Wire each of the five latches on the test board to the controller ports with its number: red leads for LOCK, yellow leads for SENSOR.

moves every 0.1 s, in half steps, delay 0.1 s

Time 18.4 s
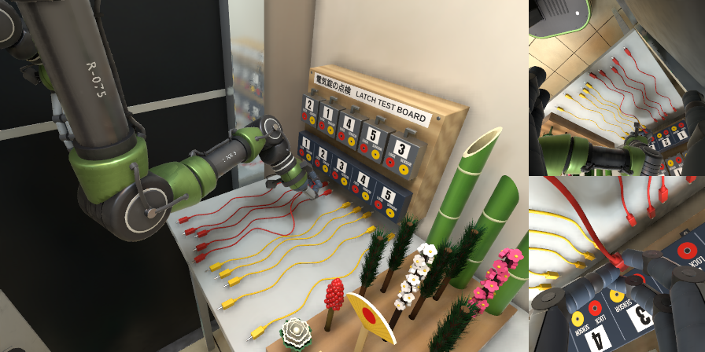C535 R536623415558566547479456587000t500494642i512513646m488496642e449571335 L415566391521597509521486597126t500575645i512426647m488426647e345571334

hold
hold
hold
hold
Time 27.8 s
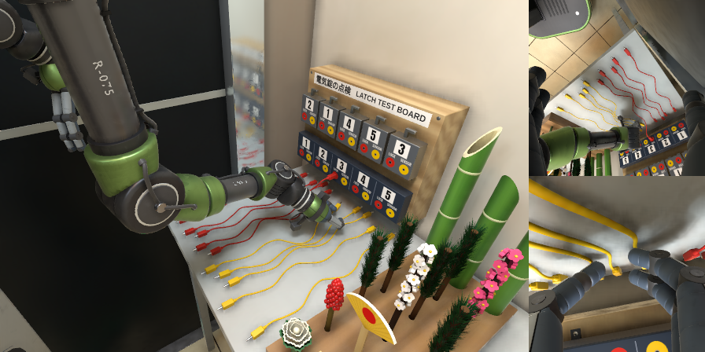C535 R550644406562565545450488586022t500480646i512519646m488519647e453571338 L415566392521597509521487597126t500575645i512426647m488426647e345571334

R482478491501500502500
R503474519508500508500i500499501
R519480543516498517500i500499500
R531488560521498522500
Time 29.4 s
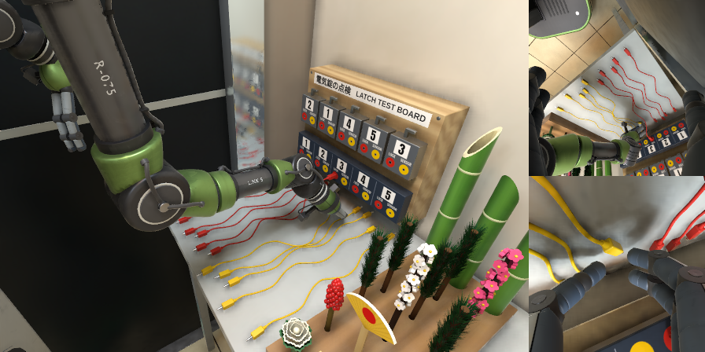C535 R551641416536567565435469569020t500481646i512518646m488518647e455571340 L415566391521597509521486597126t500575645i512426647m488426647e345571334

R500518500t500504500i500497500m500497500
R498516499500498500500t500505500i500496500m500496500
R498508499i500496501m500496501
Rt500505500i500496500m500496500
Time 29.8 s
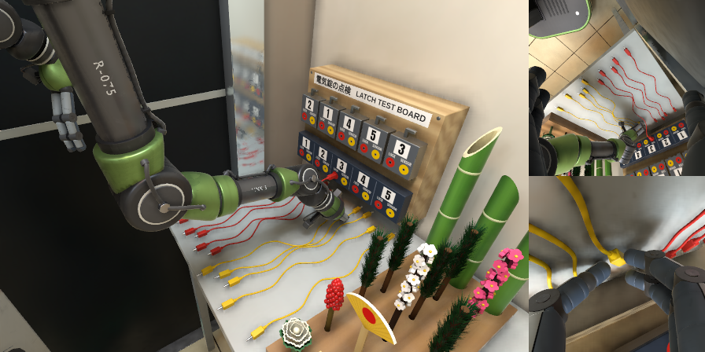C535 R551644416532567567430469565012t500486645i512515646m488515646e456571341 L415566391521597509521486597126t500575645i512426647m488426647e345571334

Rt500505500i500495500m500495500
Rt500499500i500500499m500494500
hold
Rt500502499i500498499
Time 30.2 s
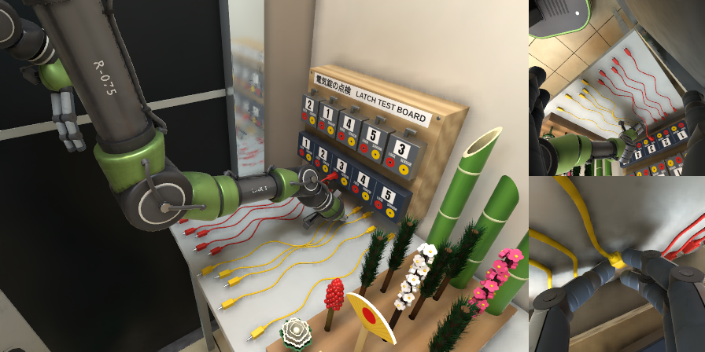C535 R551645415532567567430469565005t500489646i512513647m488508647e457571341 L415566391521597509521486597126t500575645i512426647m488426647e345571334

Rt500516493i500487495m500490495
Rt500528484i500476490m500481489
Rt500533477i500468483m500476484
Rt500529479i500467482m500480487
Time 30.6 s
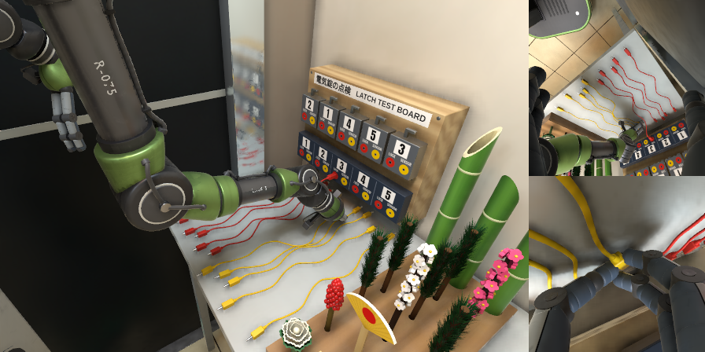C535 R551645416532567567430469565000t500494643i512514647m488501644e457571341 L415566391521597509521486597126t500575645i512426647m488426647e345571334

R493490496500504500500t500525483m500484490
R486478492500512500500t500520488i500470485m500489493
R473468486500532500500t500514493i500475488m500493496
R462462481500554500500t500509496i500479491m500497498
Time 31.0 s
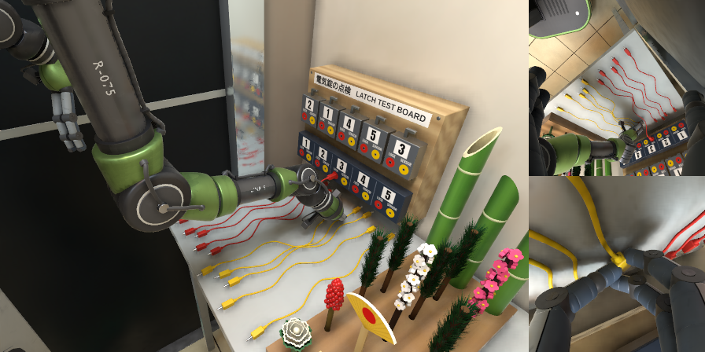C535 R550644415534567566432469566000t500496642i512515647m488498642e455571340 L415566391521597509521487597126t500575645i512426647m488426647e345571334

R452456477501570498500t500509496i500480491m500497498
R450452472501574498500t500513494i500477490m500494497
R443444466501558498500t500517491i500474488m500490495
R436436462500538500500t500520488i500472486m500488493
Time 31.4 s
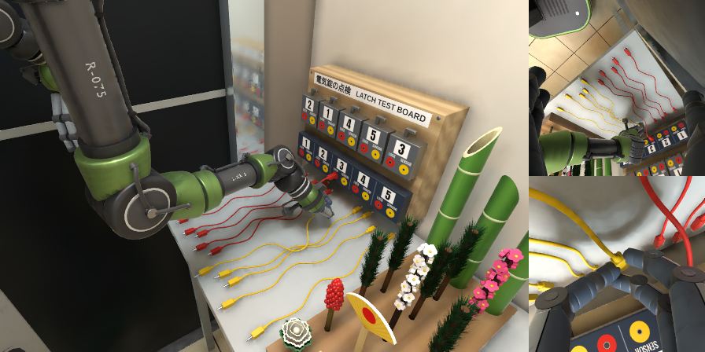C535 R544637411556567549460469586000t500494643i512514647m488500643e450571336 L415566391521597509521486597126t500575645i512426647m488426647e345571334

R440420461500518500500t500523486i500470484m500486492
R449410465502508501500t500526483i500467481m500484490
R472410474511502507500t500527482i500466480m500483489
R494422486520500512500
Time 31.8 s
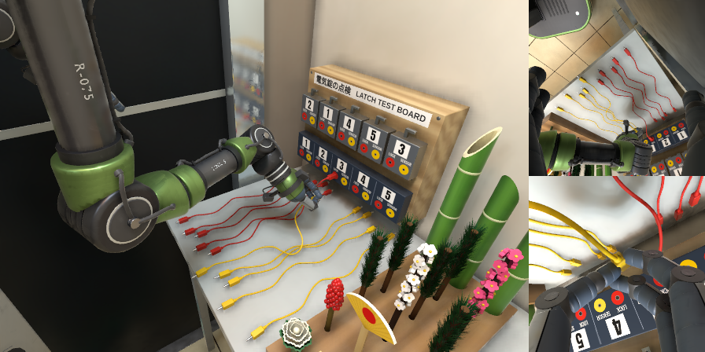C535 R534624404564567539476469592000t500495643i512514647m488498642e445571328 L415566391521597509521486597126t500575645i512426647m488426647e345571334

R519454499525500515500t500526483i500465480
R536492512522500512500t500522487i500468483m500488493
R548522521514500508500t500517491i500472486m500492495
R549534526t500511495i500477489m500496498
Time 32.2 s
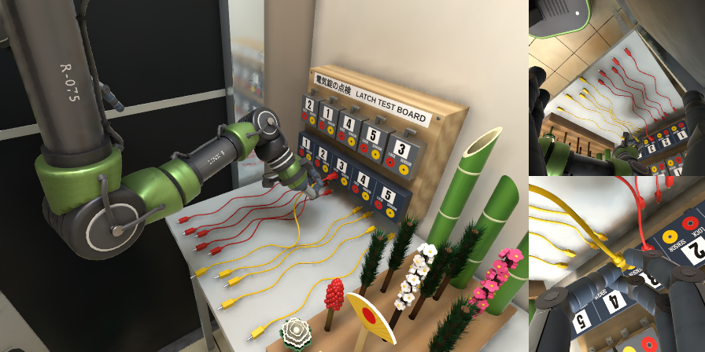C535 R535614404558566547479456587000t500495643i512514647m488497642e443570327 L415566391521597509521486597126t500575645i512426647m488426647e345571334

R534528520t500508497i500479490m500498499
R516514511t500513494i500477488m500495497
Rt500510496i500480490m500497498
Ri500480491
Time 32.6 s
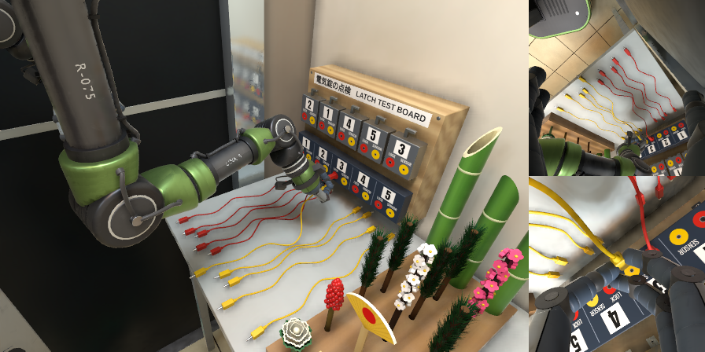C535 R542620408557566549480453586000t500494644i512514647m488499643e447571333 L415566392521597509521487597126t500575645i512426647m488426647e345571334

hold
R501498498
R512496501499496502500
R523494506497492503500
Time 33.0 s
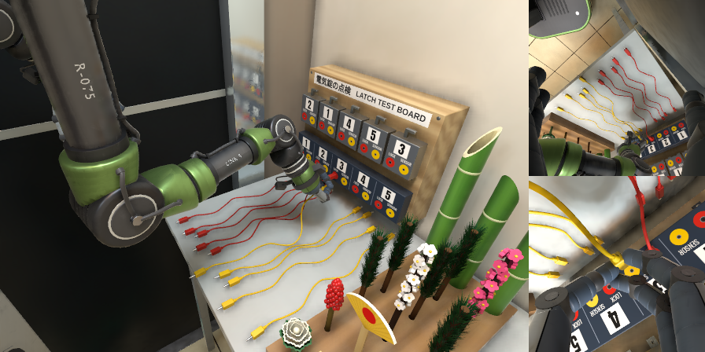C535 R542620408557566549480453586000t500493644i512513647m488499643e447571333 L415566391521597509521486597126t500575645i512426647m488426647e345571334

R530494510497492503500
R530496512499494502500
R525496509
R517496507500498500500
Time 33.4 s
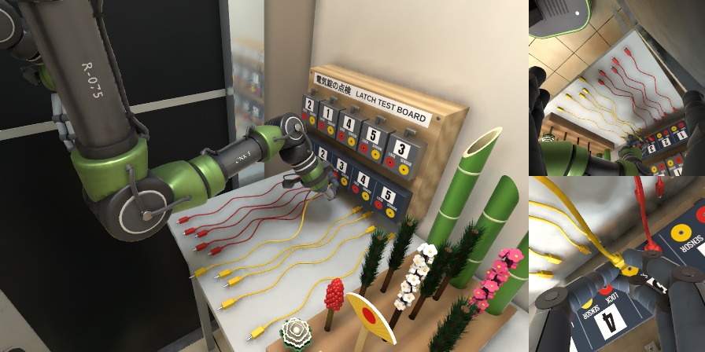C535 R547619410554567551477454586000t500493644i512513647m488499643e451571337 L415566391521597509521486597126t500575645i512426647m488426647e345571334

R509498505
R507498504
R507498504
R507498504
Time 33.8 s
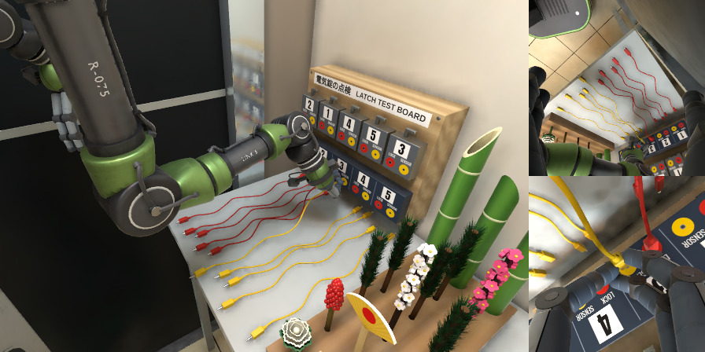C535 R549619411554567551476454586000t500493644i512513647m488499643e453571338 L415566391521597509521486597126t500575645i512426647m488426647e345571334

R511498505
R514500508
R523500513
R530500519t500514493i500477488m500494496
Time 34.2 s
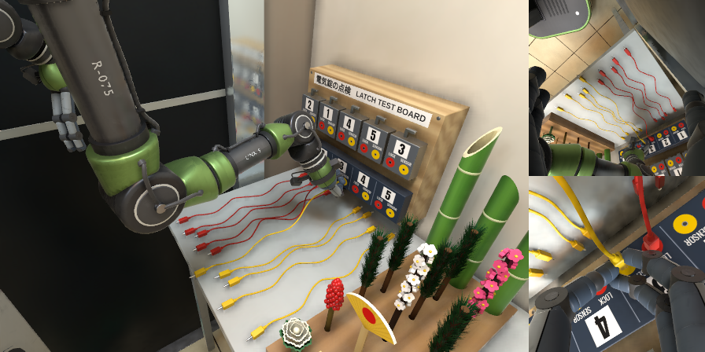C535 R551619412553568551476454586000t500493644i512513647m488499643e454571340 L415566391521597509521486597126t500575645i512426647m488426647e345571334

R527498516t500517491i500474487m500492495
R520498512t500521488i500472485m500489493
Rt500527482i500474488m500487492
Rt500530479i500471486m500486491
